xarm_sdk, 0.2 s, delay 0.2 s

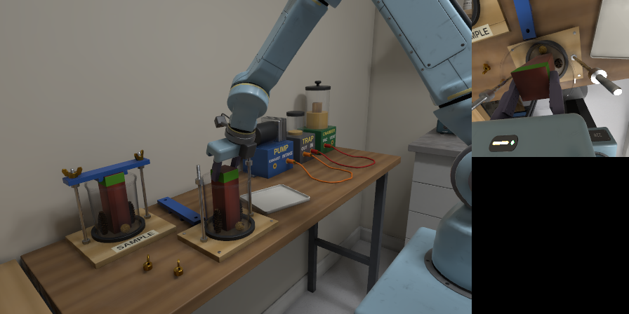R 556 73 160, 35 -2 -94, -3 -100 1, 46. Base. Camera 32 588 406, 67 -68 -28, -72 -69 -4
arm.set_servo_cartesian([555.5, 73.2, 159.5, 179.6, -20.6, -1.7])
arm.set_gripper_position(546)
base.move(0.0, 0.0, 0.0)

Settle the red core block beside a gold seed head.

arm.set_servo_cartesian([558.0, 72.3, 160.1, 179.7, -20.7, -1.8])
arm.set_gripper_position(446)
base.move(0.1, 0.0, 0.0)
